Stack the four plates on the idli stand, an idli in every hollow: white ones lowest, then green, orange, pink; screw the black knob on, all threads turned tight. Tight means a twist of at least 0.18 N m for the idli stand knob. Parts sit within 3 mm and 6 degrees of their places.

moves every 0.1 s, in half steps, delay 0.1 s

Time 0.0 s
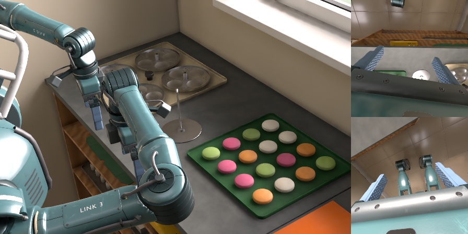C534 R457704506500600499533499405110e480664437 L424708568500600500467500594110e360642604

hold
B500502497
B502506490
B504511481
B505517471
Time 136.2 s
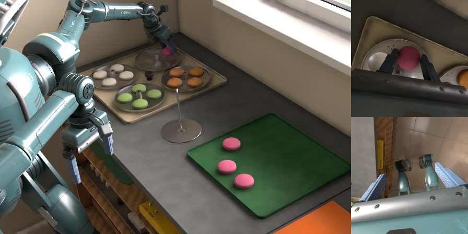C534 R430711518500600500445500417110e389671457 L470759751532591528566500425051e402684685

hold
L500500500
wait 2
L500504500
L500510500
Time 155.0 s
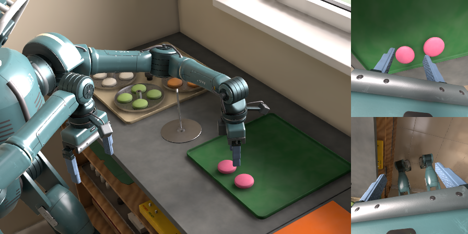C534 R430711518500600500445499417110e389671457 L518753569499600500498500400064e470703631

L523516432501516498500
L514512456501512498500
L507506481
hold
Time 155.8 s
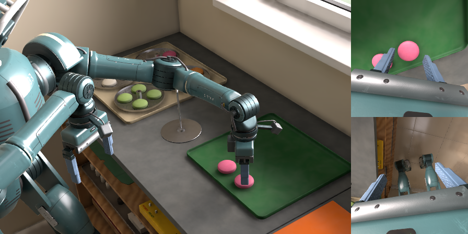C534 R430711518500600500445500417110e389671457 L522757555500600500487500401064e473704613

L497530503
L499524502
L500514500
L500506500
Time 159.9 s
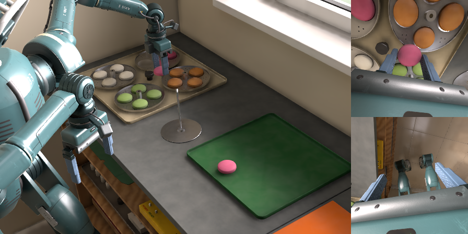C534 R430711518500600500445500417110e389671457 L461752702500600499552499415052e397662682

L456510600500486500500
L457508598500486500500
L455510602502486501500
L457510598502488501500
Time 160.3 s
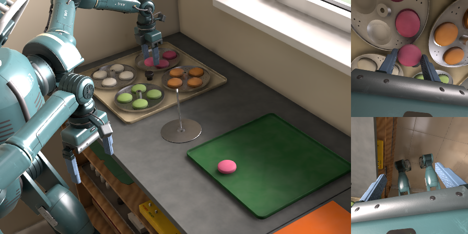C534 R430711518500600500445500417110e389671457 L450755727499600499562500422052e397670684

L464508579501490498500
L473506559500492500500
L487504532502496501500
hold
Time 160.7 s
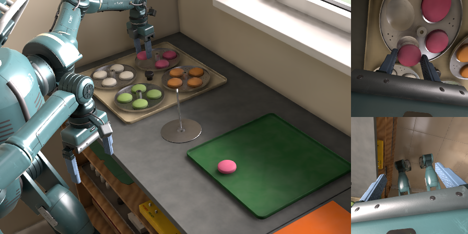C534 R430711518500600500445500417110e389671457 L445756740500600499566499425052e400676685

hold
hold
hold
L500522500
L502544501502498501500
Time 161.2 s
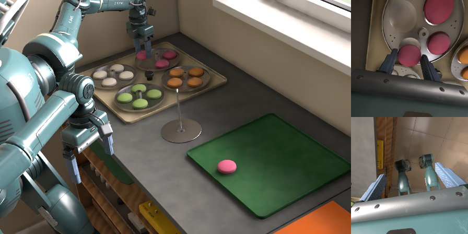C534 R430711518500600500445500417110e389671457 L445756741500600500566500425052e400677685

L502542501
L499524502
L500510500
hold
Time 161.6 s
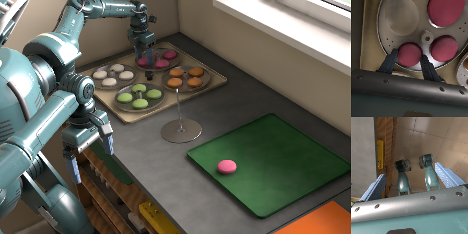C534 R430711518500600500445500417110e389671457 L445764741500600500567500426052e402681685

hold
L500504500e491516502
L498506499e485524502
Le483526502
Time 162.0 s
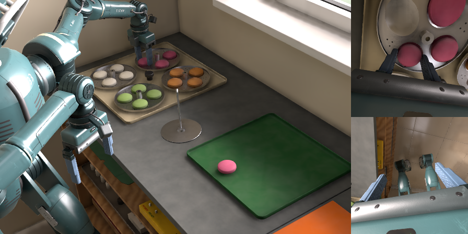C534 R430711517500600500445500417110e389671457 L445764741500600501567501426052e400683685

Re500500500 Le485530500
L499506498e485530500
L499504498498500499500
L498504499
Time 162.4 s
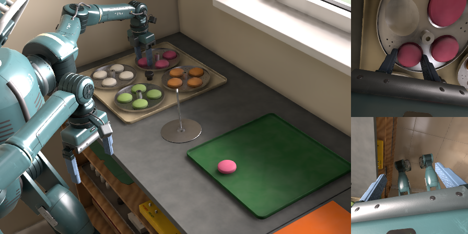C534 R430711518500600500445500417110e389671457 L445764741500600501567501425052e398687685

L498504499
hold
hold
L500500500
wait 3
L500500500500500500512
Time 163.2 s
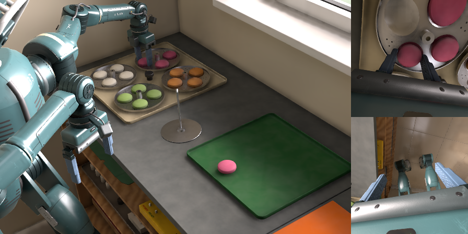C534 R430711518499600500445499417110e389671457 L445764741500600500567500425052e398688685

hold
hold
hold
L500498500
L500480500
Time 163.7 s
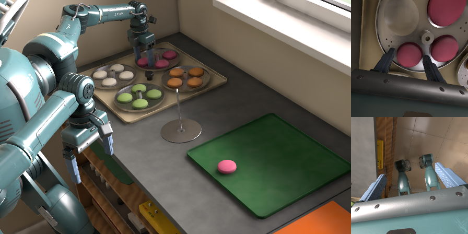C534 R430711518500600500445499417110e389671457 L445764741500600500567500425064e398688685

L499458496
L509442475500504500500
L522438450501510498500
L533448426502514494500
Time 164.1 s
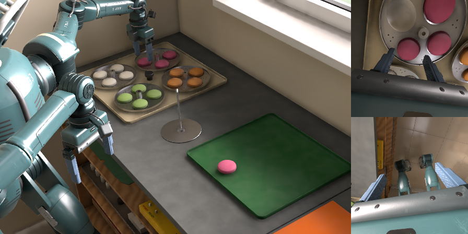C534 R430711518499600500445499417110e389671457 L447754737500600500565500424064e393680685

L537462411500518494500e457472492
L540472405500520494500e469480493
L541474403500518494500e477480494
L541474403500518494500e485480494
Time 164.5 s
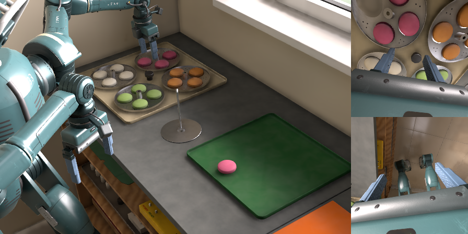C534 R430711518499600500445499417110e389671457 L455746717505600501554498416064e385673683

L540474405500518494500e493484496
L541474403499518496500e501488498
L539474403499520496500e506492500
L540474401500520494500e510494501
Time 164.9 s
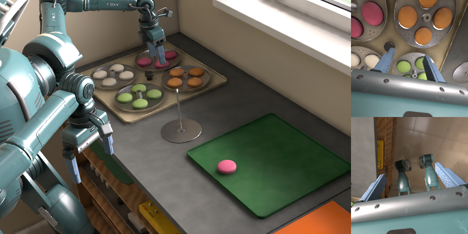C534 R430711518500600500445499417110e389671457 L462741699509600501544497410064e384671683

L541474403500518494500e516494502
L541474403500518494500e526496503
L539474403500518494500e534498503
L539474403502518494500e540502505
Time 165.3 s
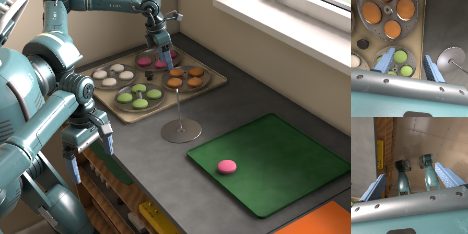C534 R430711518499600500445499417110e389671457 L472734674514599499528495404064e390669683

L540474401502520494500
L539476403500520494500
L539476403500520494500
L542476401500520494500e571514499
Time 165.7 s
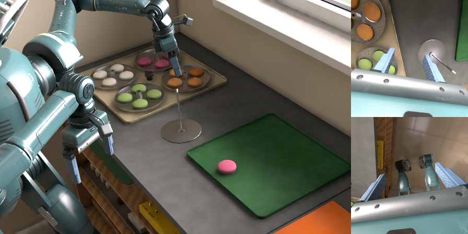C534 R430711518500600500445499417110e389671457 L480728653519598498514495401064e402669684

L542480401500520494500e578520495
L540488401499518496500e584524490
L540496401499516496500
L540510401500516494500
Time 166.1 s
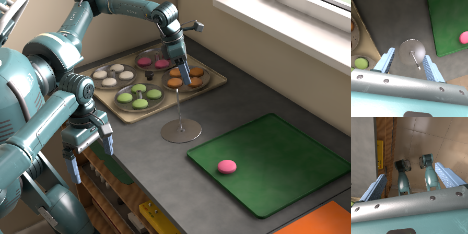C534 R430711518500600500445499417110e389671457 L489724631523597495499496400064e421675681

L539526405502516494500
L537540409502516494500
L537550411500518494500
L534554414500518494500
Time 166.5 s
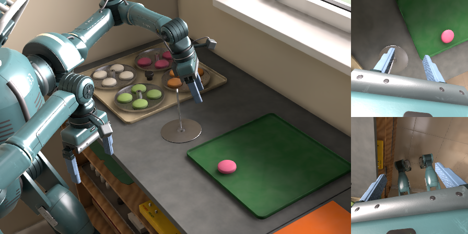C534 R430711518500600500445499417110e389671457 L496729612526596494488497401064e436680676

L533556416500516494500
L535558416500516494500
L533558416501516496500
L534558414502516494500
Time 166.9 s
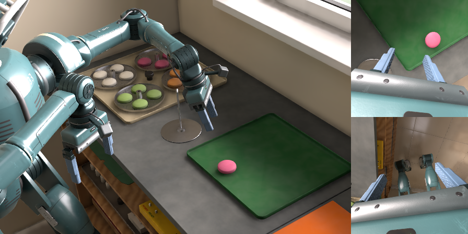C534 R430711518500600500445499417110e389671457 L504741593529595490475498403064e451689665

L533556418500514494500
L526544435499512496500e535528447
L520532451501510496500
L511516474
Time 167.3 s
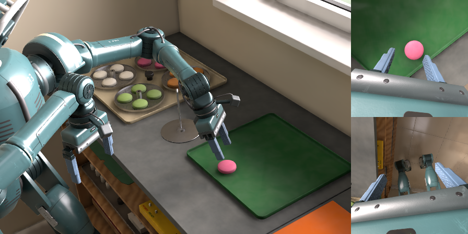C534 R430711518500600500445499417110e389671457 L510753576530594487464499407064e461698651

L502506492
hold
hold
L502496501
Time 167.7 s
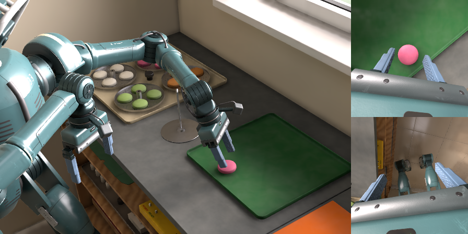C534 R430711518500600500445499417110e389671457 L512755572532594487462500407064e463700648

L502494501
L502494501
hold
hold
